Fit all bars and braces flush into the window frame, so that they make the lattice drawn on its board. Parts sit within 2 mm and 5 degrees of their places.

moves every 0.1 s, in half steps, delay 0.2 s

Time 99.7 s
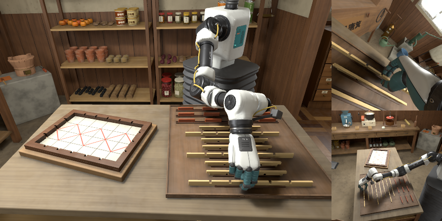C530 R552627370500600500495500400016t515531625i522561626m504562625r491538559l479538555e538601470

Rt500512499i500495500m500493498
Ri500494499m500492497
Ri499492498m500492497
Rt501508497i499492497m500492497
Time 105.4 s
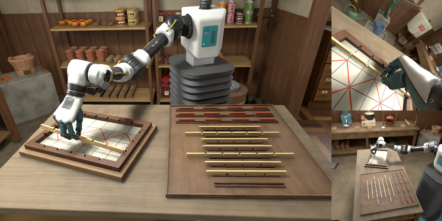C530 R418617416494600506467504406001t516538624i522554624m504553622r491538559l479538555e461588507

R502506504
R502506502
R504508502
R504510504
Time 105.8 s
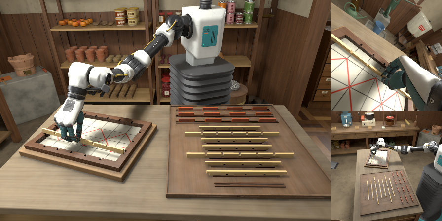C530 R418619416493600506467504406001t516538624i522554624m504553622r491538559l479538555e461589508

R504514504
R502518504
R502496502500500500500
Rt500507498m501497500
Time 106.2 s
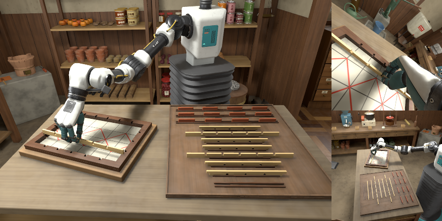C530 R418620416493600505467503406000t516538624i522554624m504553622r491538559l479538555e462589508

Rt500512497m501496500
Rt498514496
Rt498516495i499493497m500496499
Rt497519493m500495499
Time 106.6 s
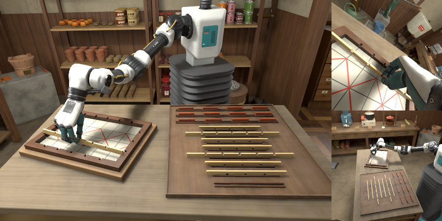C530 R418620416493600506467503406001t516536625i522553624m505552623r491538559l479538555e462589508

R504496506t498521492i499494498
R506494506
hold
R502494502
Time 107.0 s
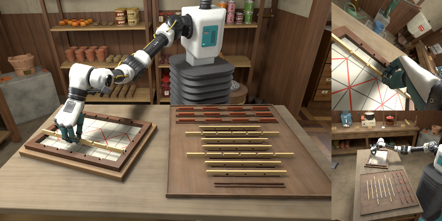C530 R418620416493600506467503406001t514538625i521554624m504553624r491538559l479538555e461589508

R500496500
R500498500
R500498504
R502496508
